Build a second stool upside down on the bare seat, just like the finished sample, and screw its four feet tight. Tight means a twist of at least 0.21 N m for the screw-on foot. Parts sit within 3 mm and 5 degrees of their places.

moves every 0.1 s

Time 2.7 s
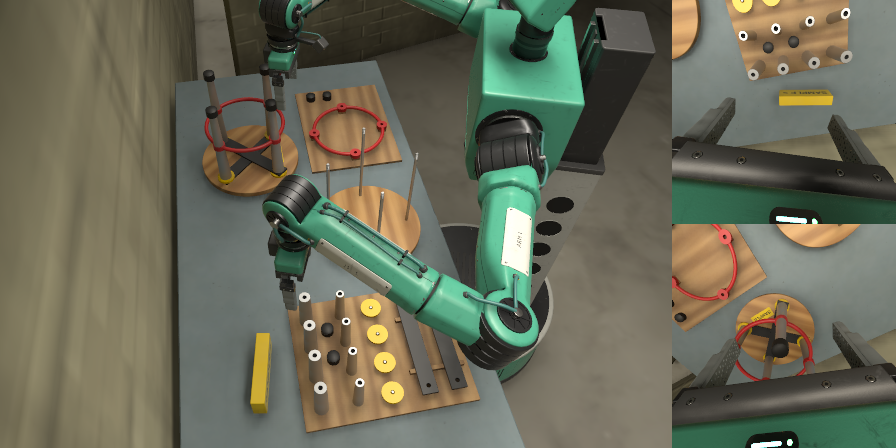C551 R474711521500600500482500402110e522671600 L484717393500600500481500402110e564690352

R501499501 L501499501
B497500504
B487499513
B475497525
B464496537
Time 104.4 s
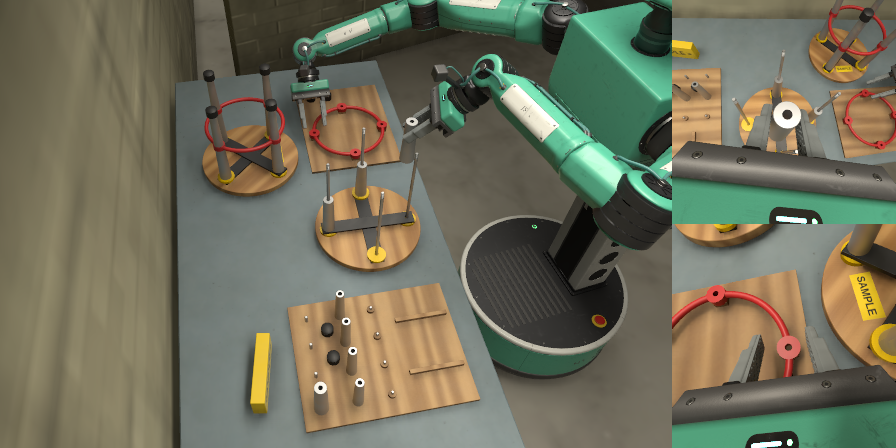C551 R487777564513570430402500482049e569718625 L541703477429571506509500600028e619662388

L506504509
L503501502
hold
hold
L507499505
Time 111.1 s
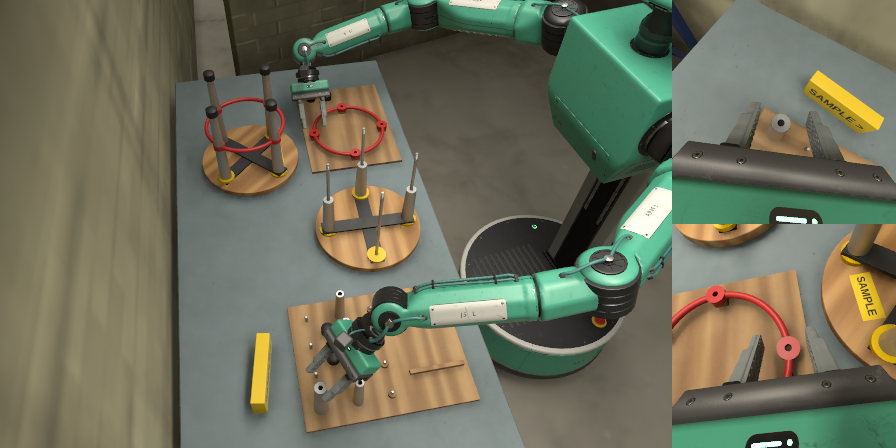C551 R487777564513570430402500482049e569718625 L492759359438571467452499587055e618699379

L500501499
hold
hold
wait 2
L502499501
hold
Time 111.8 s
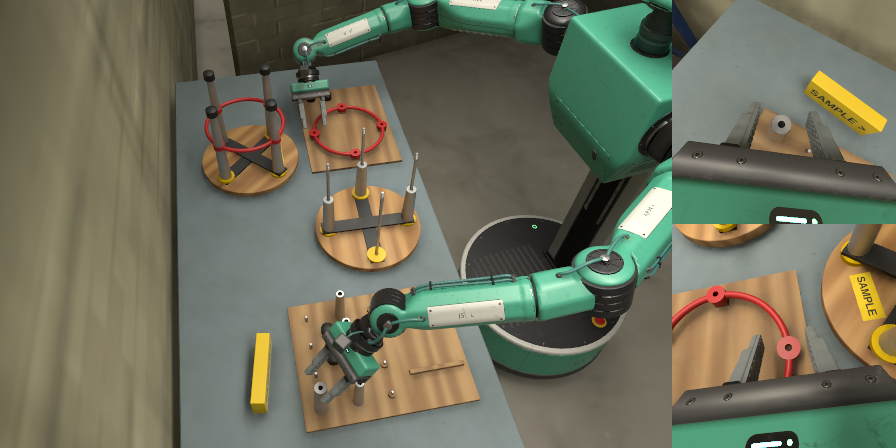C551 R487777564513570430402500482049e569718625 L491759359438571466451499587055e617700379

hold
hold
L501505500
L501513500
L501521500
L501524500
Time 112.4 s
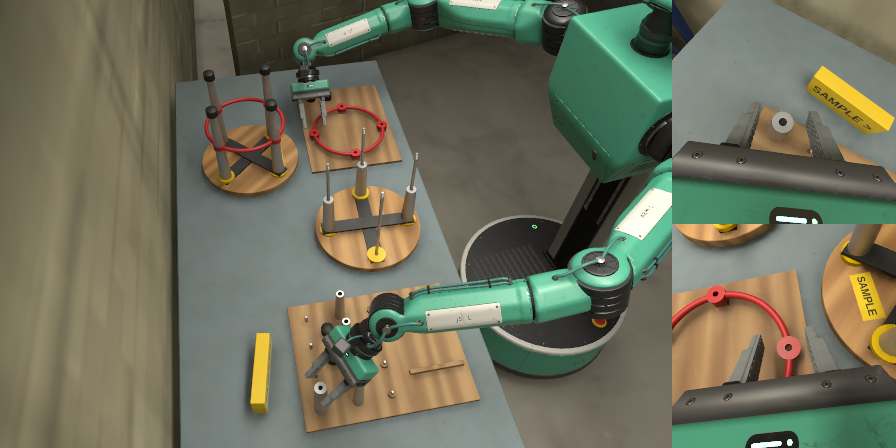C551 R487777564513570430402500482049e569718625 L491765358438571466451499587055e617703380

L502522501
L502515500
L502507500
hold
hold
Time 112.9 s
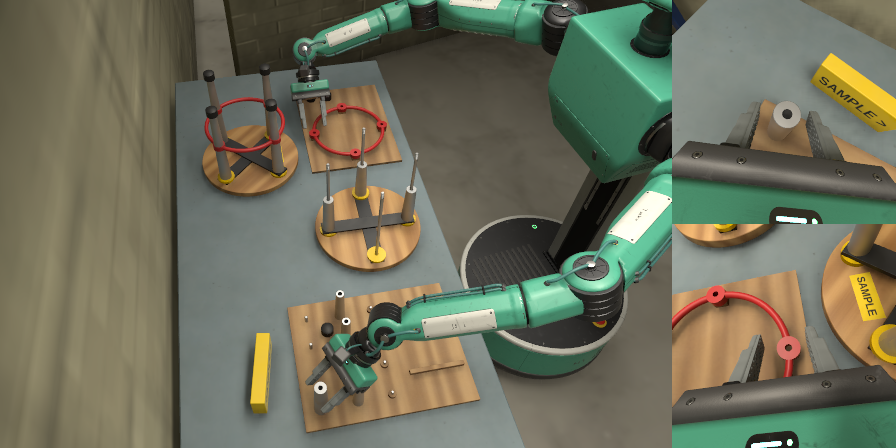C551 R487777564513570430402500482049e569718625 L491772359438571466451499587055e616707382

L502499500499500500460
L502499500499500500460
L501499500500500501460
L501499500501500501471
L502498500500500500500
